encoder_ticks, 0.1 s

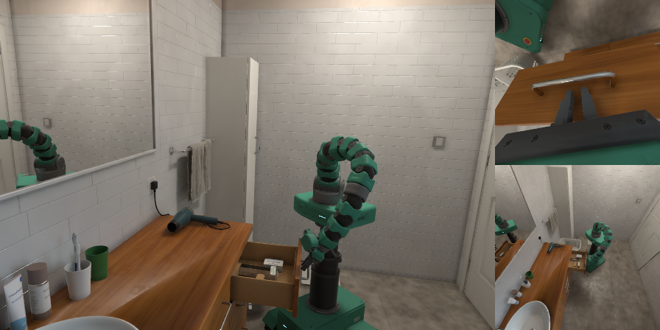R joints -29 16 -31 26 23 13 100, 414 238 100, 25 -46 -85, 75 65 -13, 15. Torso joints 270. Camera 1345 1153 799, -55 -81 -20, -83 55 3
1716,2234,1696,2340,2315,2194,3189,15,270

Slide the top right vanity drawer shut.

1743,2237,1672,2350,2309,2166,3203,15,270
